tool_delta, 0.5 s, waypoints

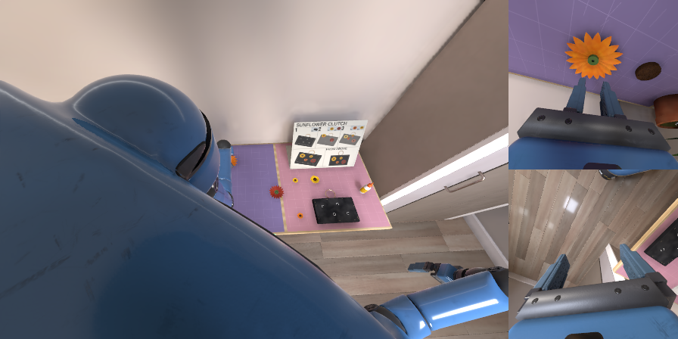R 618 719 -37, 0 100 0, -71 0 71, 94. L -177 874 609, -11 91 41, -97 -1 -24, 29. Base. Head 45 60. Camera 954, 0 87 50, 100 0 0

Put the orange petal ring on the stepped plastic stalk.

R500500500 L519494555502500501500 B500500500
